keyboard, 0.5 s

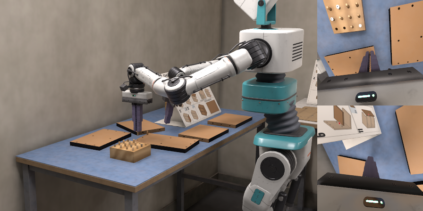R 42 558 2267, -16 94 31, 43 35 -83, 0. L -93 529 2003, 1 100 -1, -86 1 51, 6. Base. Camera 605, 0 21 98, 100 0 0

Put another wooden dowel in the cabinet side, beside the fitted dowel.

L> a1 f17 w16 x6
